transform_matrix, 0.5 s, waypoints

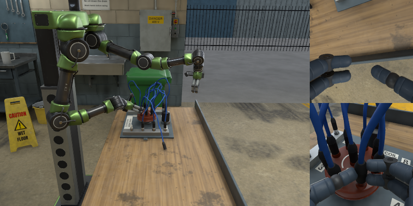R 399 60 130, 79 43 -45, 51 -86 7, 10, tips 0 -13 129, 12 14 129, -12 13 130. L 755 39 262, -9 -25 -96, 32 91 -26, 26, tips 0 22 129, 12 -21 131, -12 -21 130. Base. Camera 493 -1406 750, 0 93 -36, 100 1 1
right matrix: 0.354 0.505 0.787 0.399 0.279 -0.860 0.427 0.060 0.893 0.069 -0.446 0.130; gripper: 0.010; thumb: 0.000 -0.013 0.129; index: 0.012 0.014 0.129; middle: -0.012 0.013 0.130
left matrix: -0.944 0.317 -0.093 0.755 0.330 0.911 -0.245 0.039 0.007 -0.262 -0.965 0.262; gripper: 0.026; thumb: 0.000 0.022 0.129; index: 0.012 -0.021 0.131; middle: -0.012 -0.021 0.130
base: 0.000 0.000 0.000

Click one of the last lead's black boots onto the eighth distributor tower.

right matrix: 0.355 0.506 0.786 0.399 0.280 -0.860 0.427 0.061 0.892 0.069 -0.447 0.101; gripper: 0.000; thumb: 0.000 0.008 0.111; index: 0.012 -0.002 0.120; middle: -0.012 -0.005 0.120
left matrix: -0.944 0.317 -0.092 0.754 0.330 0.912 -0.245 0.039 0.007 -0.262 -0.965 0.262
